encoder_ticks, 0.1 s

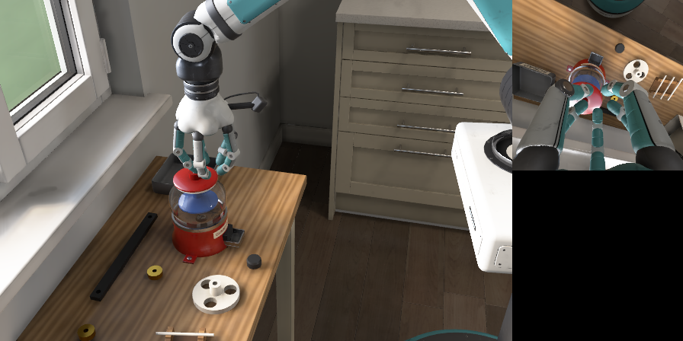R joints 0 28 96 0 56 -51, 618 6 203, 0 0 -100, 63 78 0, 33, tips 0 -25 147, 23 -8 147, 14 20 146, -14 19 147, -23 -8 147. Torso joints 654. Base. Camera 384 862 801, 14 -81 -57, -99 -14 -4
2044,2371,3142,2052,2680,1468,33,0,-25,147,23,-8,147,14,20,146,-14,19,147,-23,-8,147,654,0,0,2048

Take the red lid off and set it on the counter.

2065,2416,3067,2051,2708,1512,33,0,-25,147,23,-8,147,15,20,146,-14,20,147,-24,-8,147,654,0,0,2048
